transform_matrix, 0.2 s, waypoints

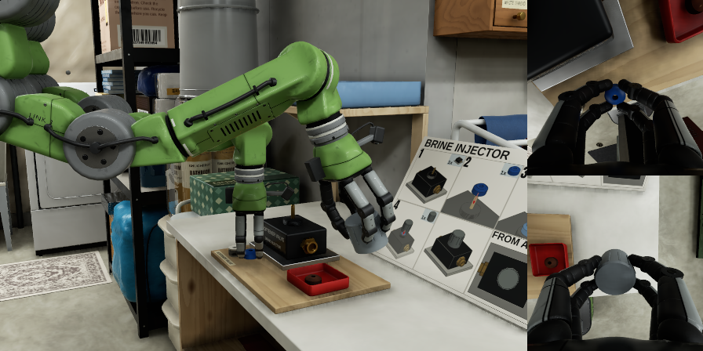R 554 -373 174, 35 -12 -93, 2 -99 14, 35, tips 18 -26 146, 18 25 146, -18 25 146, -18 -25 146. L 487 -68 48, 0 0 -100, -41 -91 -1, 7, tips 19 11 145, 18 -11 145, -18 -11 145, -18 10 145. Base. Camera 108 -1000 403, 39 90 -19, 92 -40 -1
right matrix: 0.936 0.022 0.352 0.554 0.071 -0.990 -0.125 -0.373 0.346 0.142 -0.928 0.174; gripper: 0.035; thumb: 0.018 -0.026 0.146; index: 0.018 0.025 0.146; middle: -0.018 0.025 0.146; ring: -0.018 -0.025 0.146
left matrix: 0.912 -0.410 0.004 0.487 -0.410 -0.912 0.005 -0.068 0.002 -0.006 -1.000 0.048; gripper: 0.007; thumb: 0.019 0.011 0.145; index: 0.018 -0.011 0.145; middle: -0.018 -0.011 0.145; ring: -0.018 0.010 0.145
base: 0.000 0.000 0.000

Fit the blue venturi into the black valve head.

right matrix: 0.936 0.022 0.352 0.554 0.071 -0.990 -0.125 -0.373 0.346 0.142 -0.927 0.174; gripper: 0.020; thumb: 0.018 -0.009 0.141; index: 0.023 0.000 0.136; middle: -0.013 0.001 0.137; ring: -0.014 0.000 0.136
left matrix: 0.912 -0.410 0.001 0.500 -0.410 -0.912 0.007 -0.064 -0.001 -0.007 -1.000 0.093; gripper: 0.000; thumb: 0.018 0.007 0.144; index: 0.018 -0.007 0.144; middle: -0.018 -0.006 0.143; ring: -0.018 0.006 0.143
